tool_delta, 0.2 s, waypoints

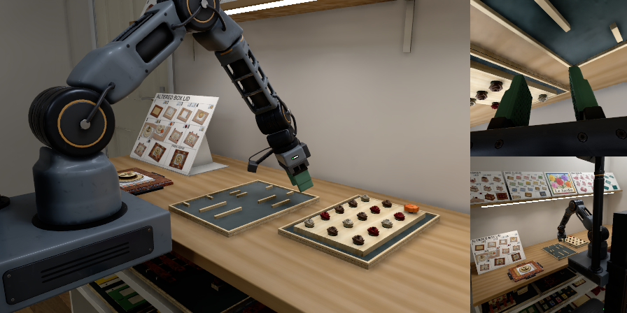R 170 293 971, 41 91 8, -19 0 98, 46. Base. Camera 1165, 0 22 97, 100 1 0

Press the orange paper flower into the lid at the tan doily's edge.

R457466518498495495500
